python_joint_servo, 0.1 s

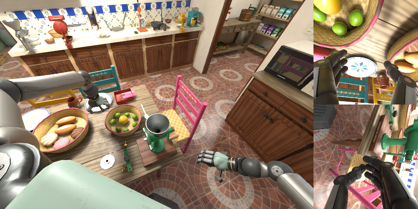R joints 18 51 -43 102 -51 4 27, 433 -110 88, 10 77 -64, 10 63 77, 0, tips 0 -8 144, 23 2 146, 0 6 147, -23 2 146. L joints 82 73 -105 83 -61 -17 68, 504 610 135, 15 27 -95, -86 51 0, 90, tips 0 55 145, 23 -53 147, 0 -53 147, -23 -53 146. Torso joints 837. Base. Camera 128 33 783, 63 24 -73, 36 -93 0
right.servo_j([0.308, 0.887, -0.757, 1.778, -0.891, 0.066, 0.476])
right.gripper.move(0.000)
right.move_thumb(0.000, -0.008, 0.144)
right.move_index(0.023, 0.002, 0.146)
right.move_middle(0.000, 0.006, 0.147)
right.move_ring(-0.023, 0.002, 0.146)
left.servo_j([1.430, 1.279, -1.833, 1.448, -1.059, -0.290, 1.194])
left.gripper.move(0.090)
left.move_thumb(0.000, 0.055, 0.145)
left.move_index(0.023, -0.053, 0.147)
left.move_middle(0.000, -0.053, 0.147)
left.move_ring(-0.023, -0.053, 0.146)
torso.move(0.837)
base.move(0.000, 0.000, 0.000)

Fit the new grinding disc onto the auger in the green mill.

right.servo_j([0.312, 0.883, -0.759, 1.775, -0.893, 0.064, 0.477])
right.move_thumb(0.000, -0.007, 0.144)
right.move_middle(0.000, 0.003, 0.146)
left.servo_j([1.428, 1.276, -1.834, 1.441, -1.055, -0.287, 1.190])
left.gripper.move(0.091)
left.move_thumb(0.000, 0.056, 0.145)
left.move_index(0.023, -0.052, 0.147)
left.move_middle(0.000, -0.053, 0.146)
base.move(-0.027, -0.051, 0.107)
